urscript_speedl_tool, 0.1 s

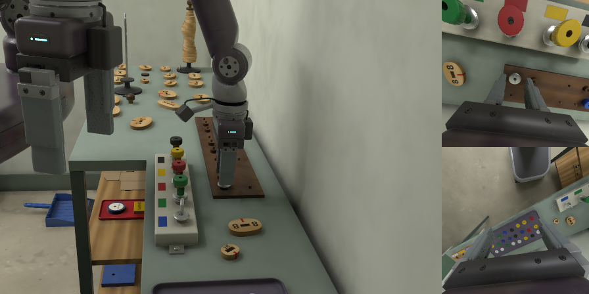R -136 178 422, 0 100 0, 20 0 98, 94. L 29 399 810, -1 100 1, -13 -1 99, 40. Base. Camera 442, 2 39 92, 100 -5 0

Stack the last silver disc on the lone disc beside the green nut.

speedl(in_tool([0.000, 0.000, 0.000, 0.00, 0.00, 0.00]), a=5) # right
rq_move(0) # right
speedl(in_tool([0.008, 0.003, 0.051, 0.00, 0.00, 0.00]), a=5) # left
rq_move(148) # left
set_base([0.000, 0.000, 0.00])
